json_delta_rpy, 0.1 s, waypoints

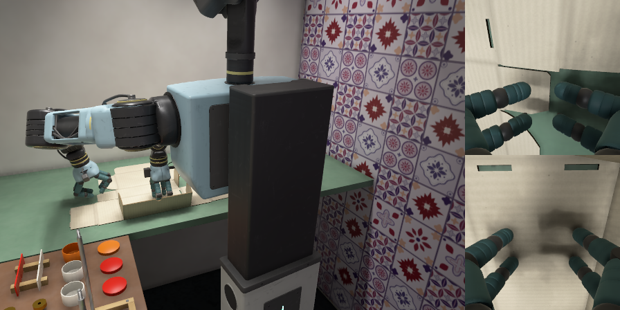R 431 87 17, 0 0 -100, -100 9 0, 63, tips 19 -39 131, 19 40 131, -19 39 131, -19 -37 131. L 554 282 19, -3 -27 -96, 8 96 -28, 20, tips 19 18 110, 19 -18 109, -19 -18 109, -19 18 109. Base. Camera -605 391 607, 81 -46 -37, -49 -87 1

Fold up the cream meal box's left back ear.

{"right": {"position": {"x": -0.2, "y": -1.4, "z": -13.2}, "rotation": {"roll": 0.0, "pitch": 0.1, "yaw": 0.0}, "grip": 0.64, "thumb": {"thumb_x": 0.0, "thumb_y": -4.8, "thumb_z": 0.3}, "index": {"index_x": 0.0, "index_y": 4.0, "index_z": 1.0}, "middle": {"middle_x": 0.0, "middle_y": 4.0, "middle_z": 1.1}, "ring": {"ring_x": 0.0, "ring_y": -7.0, "ring_z": 0.9}}, "left": {"position": {"x": 1.6, "y": 0.2, "z": -2.9}, "rotation": {"roll": 0.0, "pitch": 0.0, "yaw": -0.1}, "index": {"index_x": 0.0, "index_y": 0.2, "index_z": 0.8}, "middle": {"middle_x": 0.0, "middle_y": -0.1, "middle_z": 0.4}, "ring": {"ring_x": 0.0, "ring_y": 0.1, "ring_z": 0.7}}, "base": {"forward": 0.0, "left": -0.1, "turn_left": 0.0}}
